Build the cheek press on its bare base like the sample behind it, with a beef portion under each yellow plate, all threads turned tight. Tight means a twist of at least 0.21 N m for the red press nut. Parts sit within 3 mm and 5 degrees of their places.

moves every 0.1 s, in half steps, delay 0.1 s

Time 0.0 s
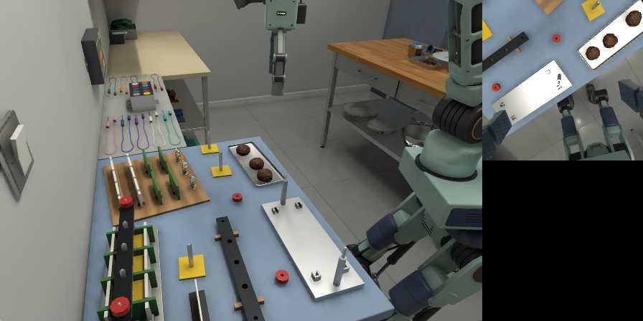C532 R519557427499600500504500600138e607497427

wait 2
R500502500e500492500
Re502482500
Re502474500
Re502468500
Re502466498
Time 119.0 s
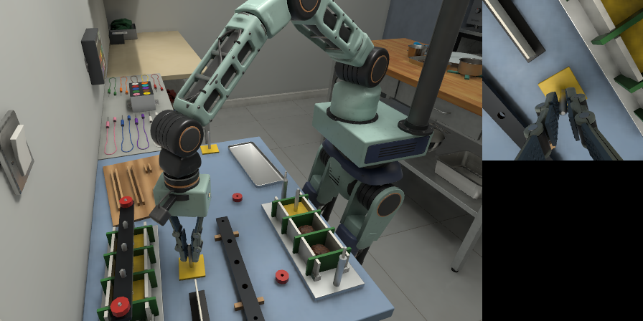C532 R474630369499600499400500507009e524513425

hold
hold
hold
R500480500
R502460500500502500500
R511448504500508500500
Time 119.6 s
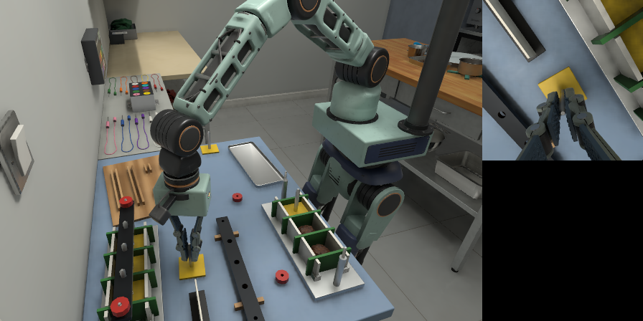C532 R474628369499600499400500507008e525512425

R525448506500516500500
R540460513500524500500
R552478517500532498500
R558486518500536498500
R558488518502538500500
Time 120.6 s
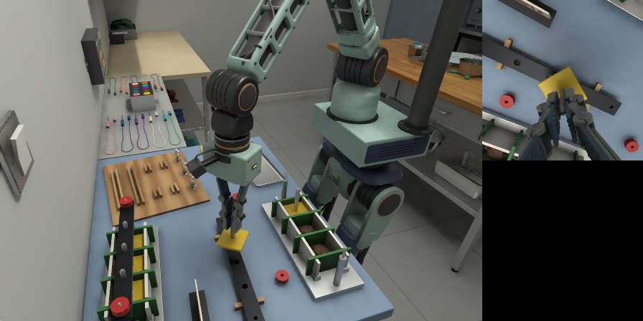C532 R499614377499600498420500560008e547489431

R558488518500536498500
R556490518502536498500
R558490518502536498500
R560488519500536500500
R560488519500536500500
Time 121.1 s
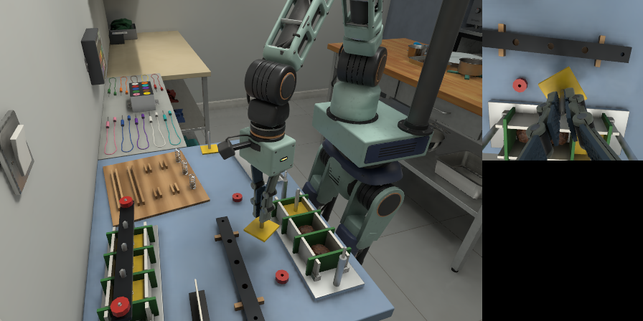C532 R515611382499600499445500583008e558482436

R558488518500536498500
R558490518500536498500
R558490518502536500500
R558492518502536500500
R552494515500534498500
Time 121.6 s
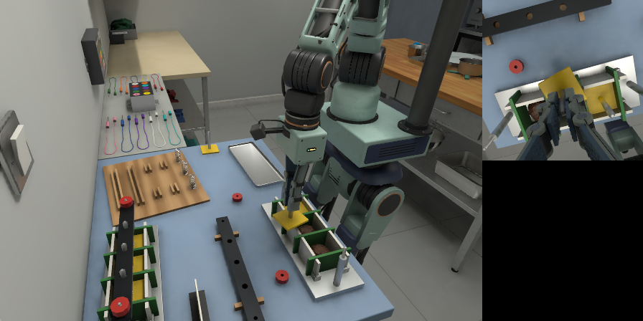C532 R530608386498600499473500596008e567478440

R544500514500530498500
R527514509500518500500
R513528504
R504526501
R500514500500500498500
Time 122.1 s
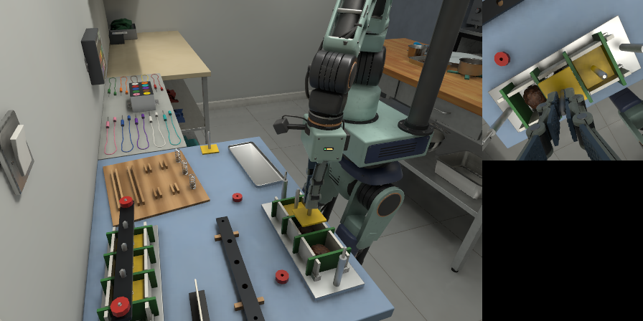C532 R540611389498600499494500600008e571477441

R500504500
hold
R500500500
hold
R500500500498500502500
R502500502491500505500
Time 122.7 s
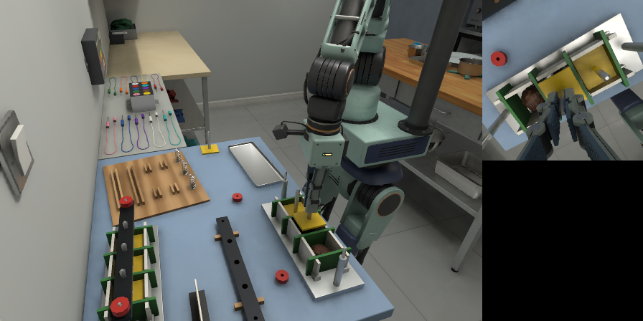C532 R540613389499600499494501600008e570477441

R501500506484500509500
R501500506484500507500
R502500502489500504500
R500504500
R500506500
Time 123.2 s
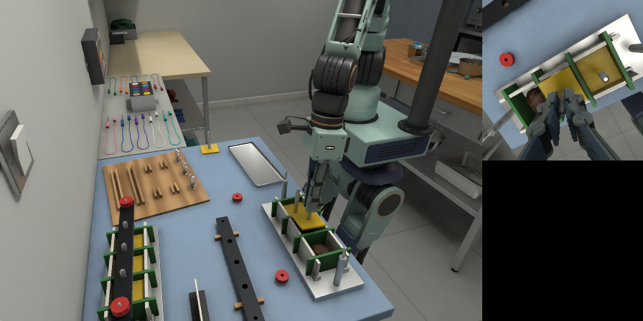C532 R540613390493599488494511599008e572475446

R502506502
R503504507
R503506507
R502508502
R500510500
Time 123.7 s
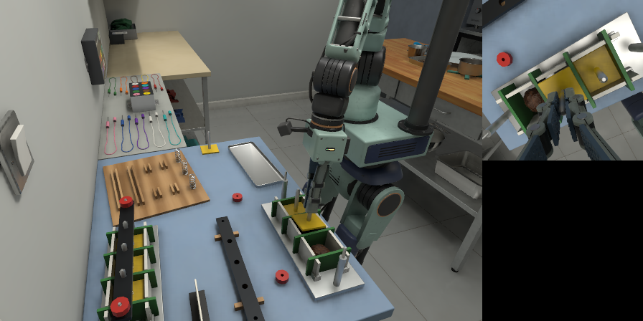C532 R540614391493599488494512599008e572475445

R498510498504500499500
R497510495509500495500
R497508493511500494500
R497508493509500495500
R497508495507500497500
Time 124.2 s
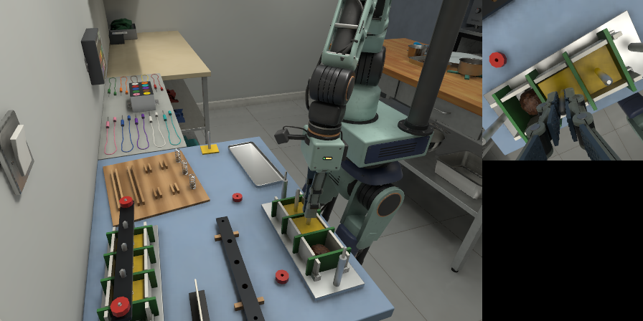C532 R540617390497600495494505600008e569478439

R498510498504500499500
R498510498504500499500
R500510498505500497500
R500506498
hold
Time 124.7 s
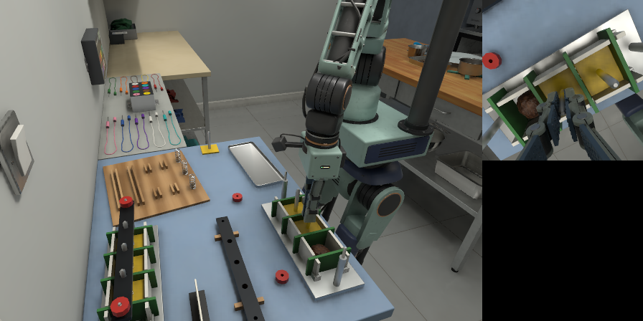C532 R540620389499600499494501600008e568480436

R500502500
hold
R500502500500500500515
hold
hold
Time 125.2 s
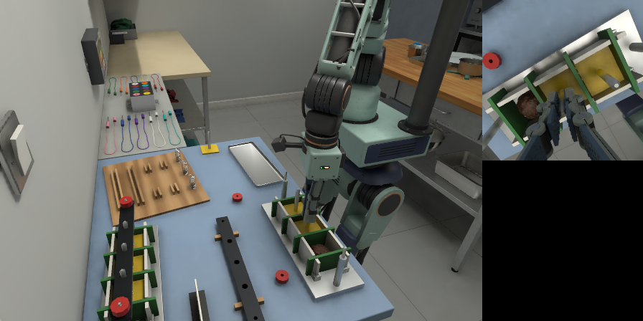C532 R540620389499600499494501600014e568480435

hold
hold
hold
R500480500
R498458500500500500506
R498432502
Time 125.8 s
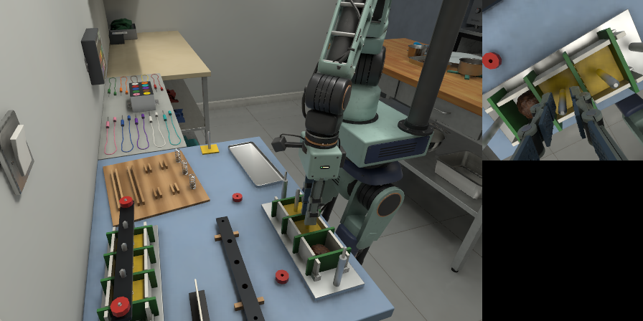C532 R540618389499600499494501600023e568479436

R495420507
R477444539502504500500
R457478574502508500500
R446498590500508498500
R446502590500508498500
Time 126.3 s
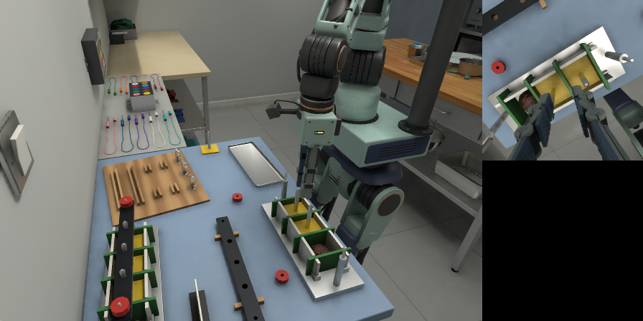C532 R534604397499600500497500600029e572474450

R448504588500508500500
R448506588502508500500
R445506592502508500500
R445508592502506502500
R448510590502506502500
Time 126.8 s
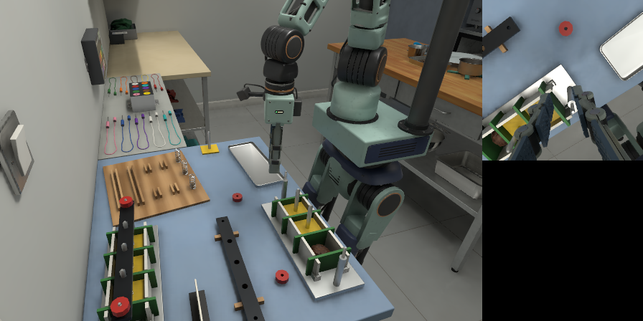C532 R518605425500600499505501600029e569472460

R446508590502508500500
R446510590502508500500
R446510590502508500500e474508495
R446510590502508502500
R446508588500508502500
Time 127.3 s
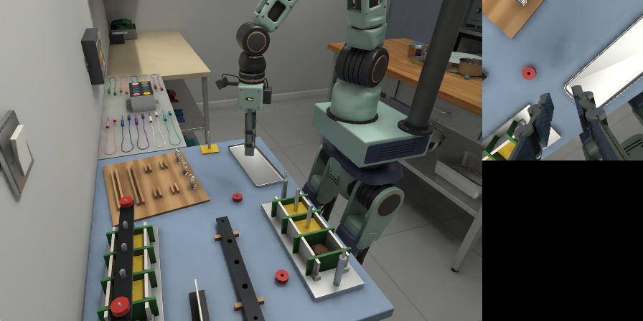C532 R503608449499600499512501599029e562474461

R444508590500508500500
R444510590502508500494
R446512590502508500500
R448510588502508502500
R446508590502508502500
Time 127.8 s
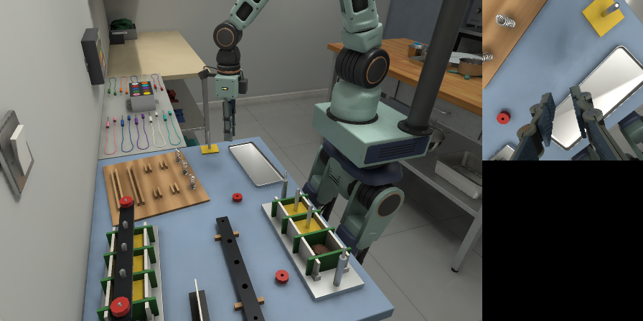C532 R490610472500600499519501598023e550477462

R446508588502508500500
R451508581500506500500
R457508572500506502506
R466506555502504502500
R477504539502504502500
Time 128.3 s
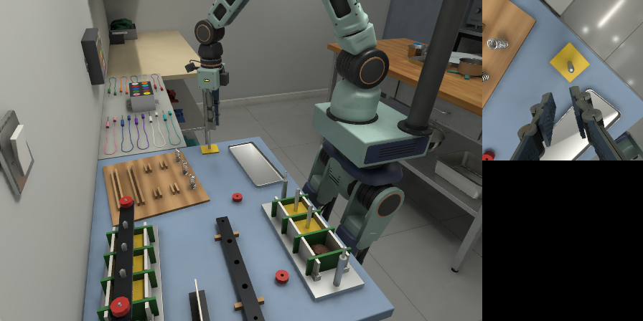C532 R475613496499600499526501597029e534485469

R486502524
R492500513
hold
hold
hold
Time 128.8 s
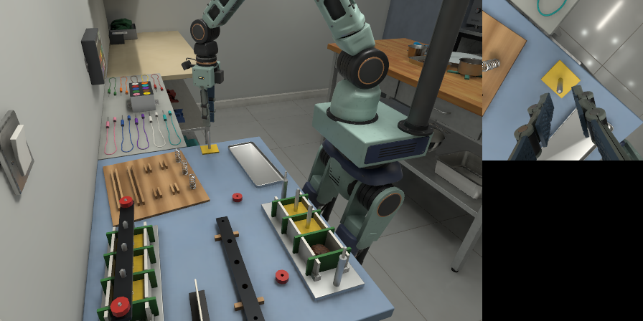C532 R472613501498600499527501596029e532486470

hold
R498518498
R496538497
R497554495
R497560495500498500500
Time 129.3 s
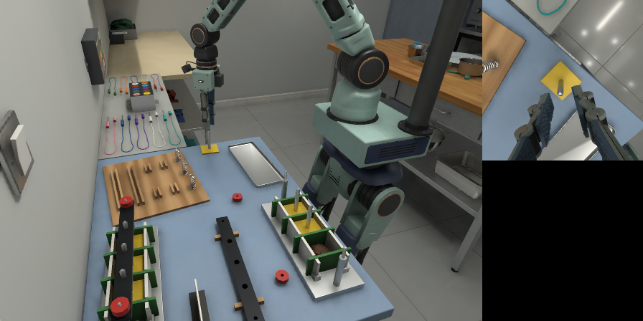C532 R472617500498600499527501596029e530487470

R498554498
R500540500500500500500
R500526500
R500514500
R500504500
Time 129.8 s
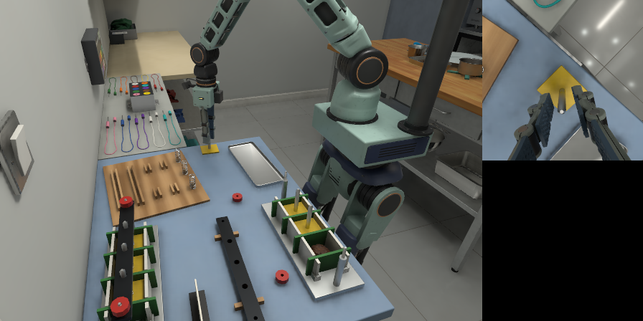C532 R472629500499600499526501596029e523493471

hold
R500498500500500500470
R500500500
hold
hold
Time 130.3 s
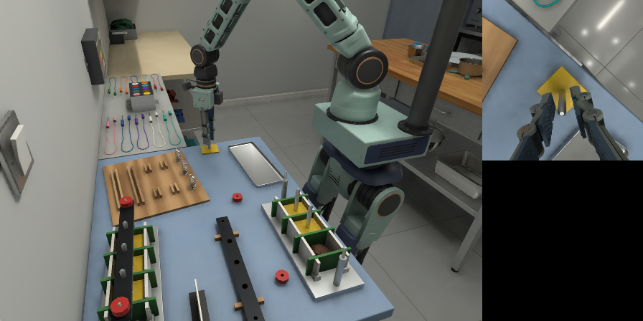C532 R472630500499600499526501596019e522494471

hold
hold
hold
hold
R500480500
R500456498
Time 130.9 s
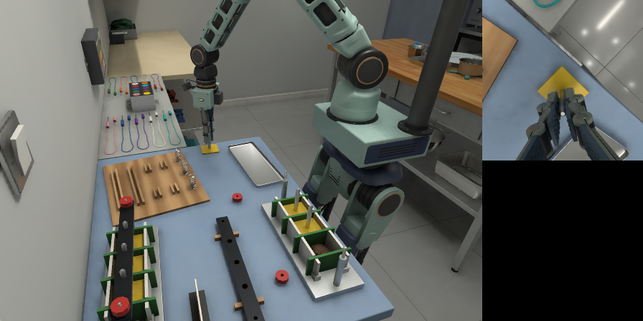C532 R472630500499600500526501596008e522494471

R505432493e540468483
R511422482
R526432456
R541452428
R550468411500498500500
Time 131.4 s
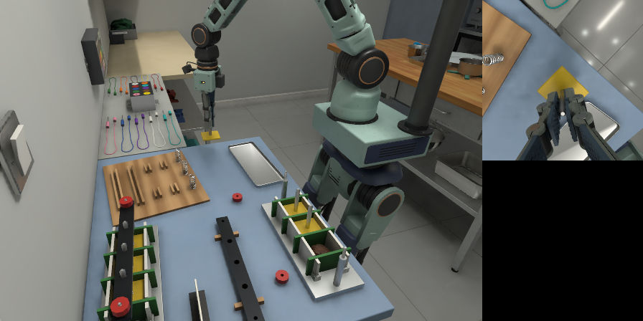C532 R474614495498600499526501596008e534485467

R553476408
R555478408
R554478410500498498500
R552478410
R553478408
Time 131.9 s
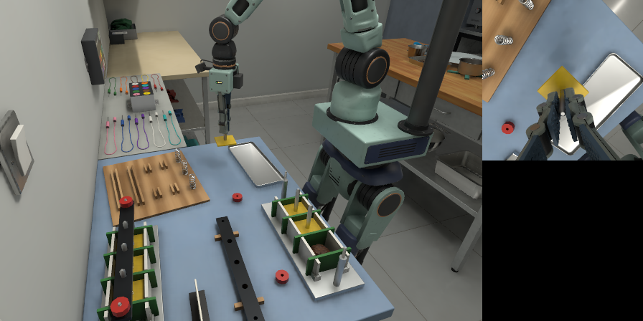C532 R489606470498600500525500597008e554476462

R552478410
R552478410
R552478410498498498500
R553476408
R553478408498498500500
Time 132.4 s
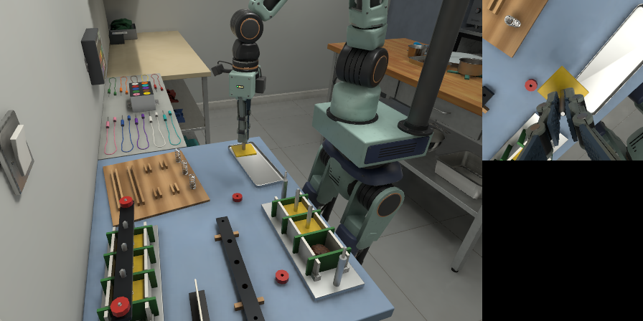C532 R503600445498600500524500597008e568472463

R554480410
R555482408
R553484408
R553488406498498498500
R553494406
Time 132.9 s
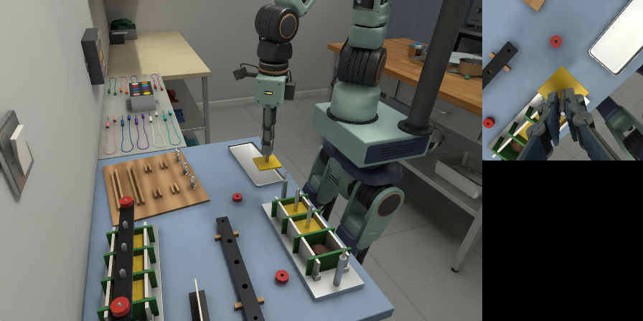C532 R518595420498600500523501597008e574471464

R553498408498498500500
R553502406
R553504406
R553508408498498500500
R551520409e503516438
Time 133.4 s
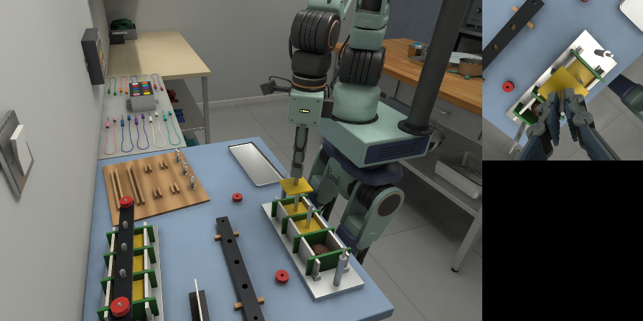C532 R534595392498600500522501598008e573474451

R548532415
R538550434
R524560457
R512558480
R503548494
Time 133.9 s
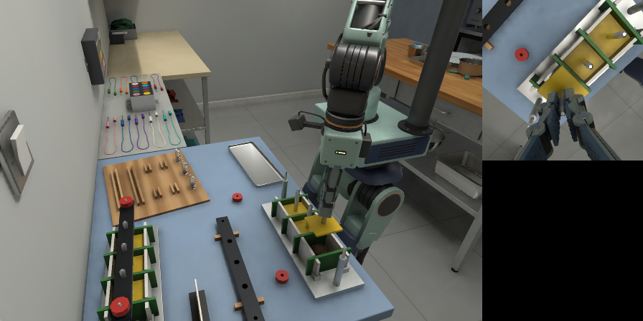C532 R544605375498600500521501598008e573479436

R500530502
R500514502
hold
hold
hold
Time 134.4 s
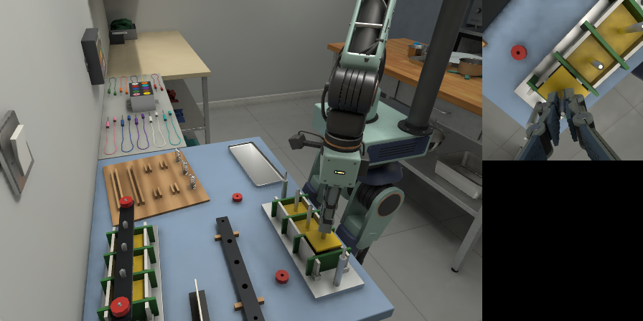C532 R545613374499600499521502598008e572481432

R500500502496500501500
R501500504487500506500
R503500507482500509500
R503498505486500508500
R500502500493500503500
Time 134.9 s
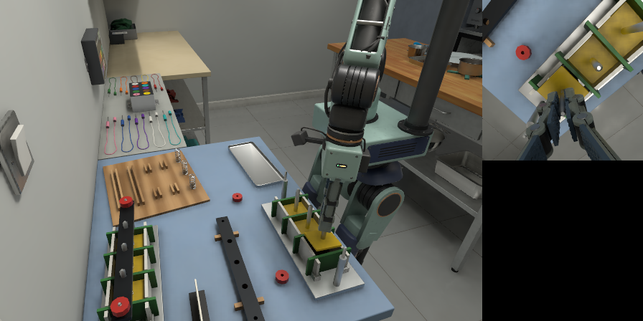C532 R545613375494599489521512597008e573479436

R498506500
R501508504
R503504507
R503504505
R502506502
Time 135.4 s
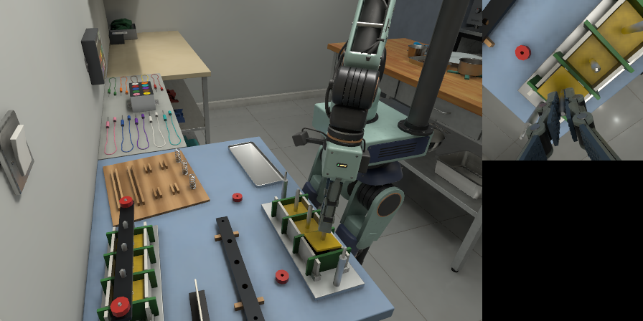C532 R545614376493599488521513597008e573478437

R500510500
R498510498502500498500
R499508496507500497500
R497508493509500495500
R497508493509500495500
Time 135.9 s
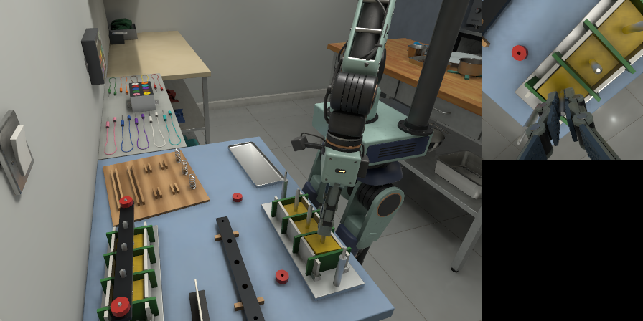C532 R545617375495600492521509597008e572480433

R497510495507500495500
R499510496507500497500
R498510498
R498510498504500499500
R498508500505500497500
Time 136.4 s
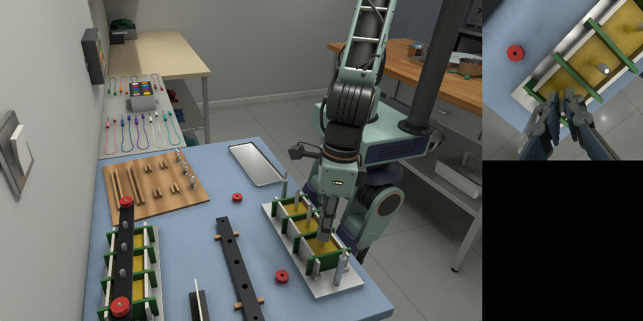C532 R545619374498600497521503598008e571483429

hold
hold
R502500500
hold
R500500500500500500515
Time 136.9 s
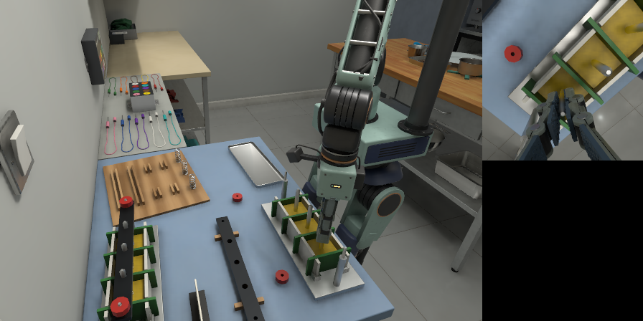C532 R545620374499600499521501598008e570484427

hold
hold
hold
hold
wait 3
R500480500
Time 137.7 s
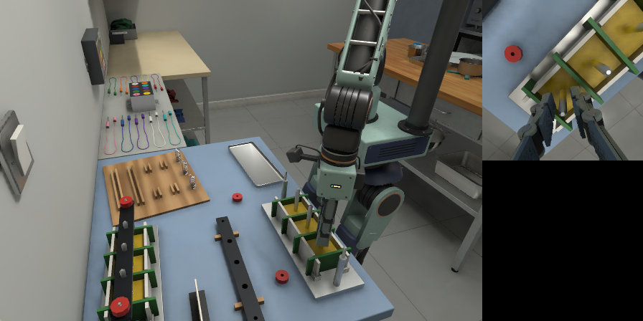C532 R545620374499600499521501598023e570484427

R500458500500500500512
R500432500
R493422507500498500500
R462450530500492500500
R432486553502486500500
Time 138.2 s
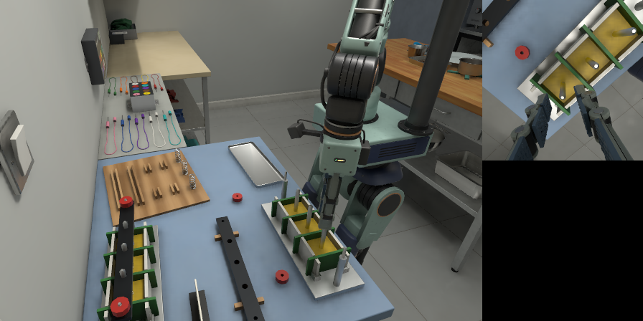C532 R543605375499600498520502598035e572479436

R419510565502482500500
R419514567500482500500
R419514567500482500500
R419516565502482500500
R419518565502482500500
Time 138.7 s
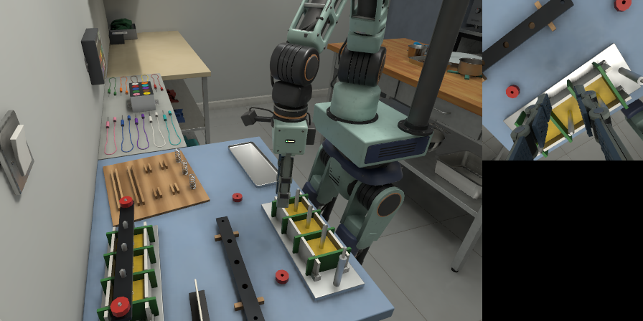C532 R521607393499600498503502600035e565478442

R419516565500482502488
R417514567500482502500
R419516567502482500500
R419516565502482500500
R419516565500480502500
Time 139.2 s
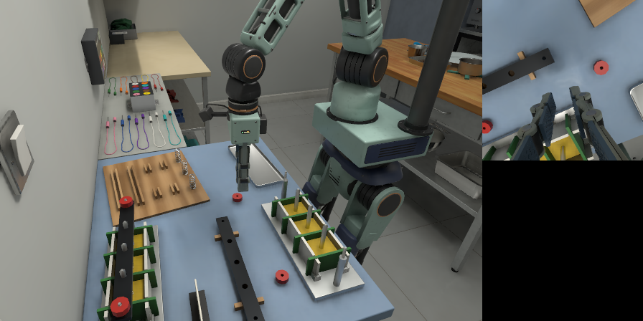C532 R499612411500600499486501599023e553480445

R421516565500482502500
R419516565502482502500
R418516565502482502500
R422516563500482502500
R429516559500484500500
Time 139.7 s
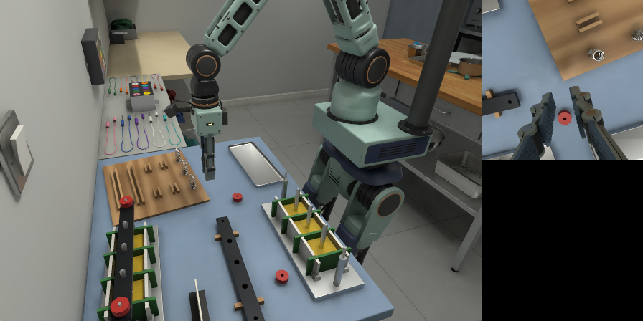C532 R477616429499600499469501595023e539485450

R436516554500486500512
R455520537502490502500
R474522522502494502500
R488518508
R496512501
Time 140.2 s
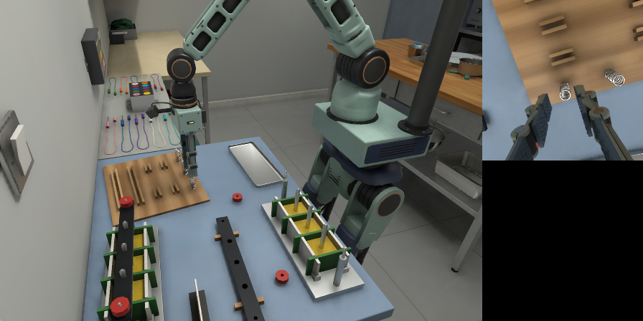C532 R464622439499600499460500592035e528492455

R500506500500500502500
hold
hold
hold
R504514501
